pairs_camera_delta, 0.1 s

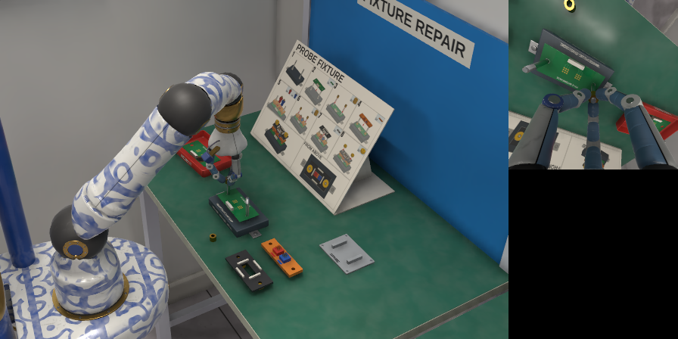R -64 21 1730, -1 80 60, -50 -52 69, 10, tips 0 -13 146, 11 6 146, -12 7 146. Base. Camera 1131, 0 -80 -60

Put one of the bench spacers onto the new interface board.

position x=+0 y=+2 z=+2 grip=-10 thumb thumb_x=+0 thumb_y=+7 thumb_z=-4 index index_x=-11 index_y=-6 index_z=-6 middle middle_x=+10 middle_y=-6 middle_z=-5 | base forward=+0 left=+0 turn_left=+0.0
